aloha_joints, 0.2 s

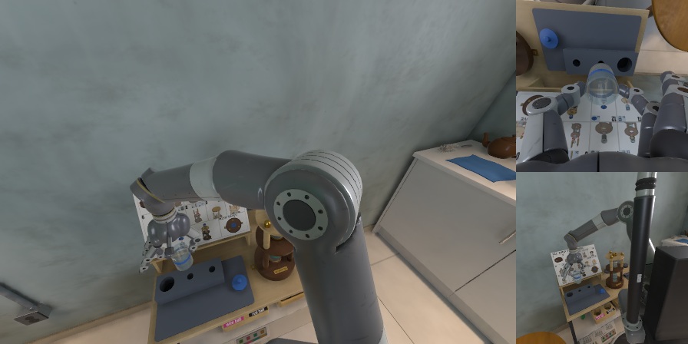R joints -32 23 33 97 -33 74 -67, 338 470 238, -1 3 -100, -43 90 3, 53, tips 0 -39 176, 30 105 171, 0 37 178, -30 105 172. Torso joints 645. Base. Camera 27 167 811, 81 9 -58, 12 -99 0
[-0.567, 0.409, 0.580, 1.690, -0.581, 1.284, -1.170, 0.35, 0.000, -0.039, 0.176, 0.030, 0.105, 0.171, 0.000, 0.037, 0.178, -0.030, 0.105, 0.172, 0.645, 0.000, 0.000, 0.000]

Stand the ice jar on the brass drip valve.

[-0.528, 0.342, 0.588, 1.641, -0.583, 1.422, -1.275, 0.25, 0.000, -0.025, 0.173, 0.030, 0.099, 0.174, 0.000, 0.015, 0.172, -0.030, 0.099, 0.175, 0.645, 0.000, 0.000, 0.000]
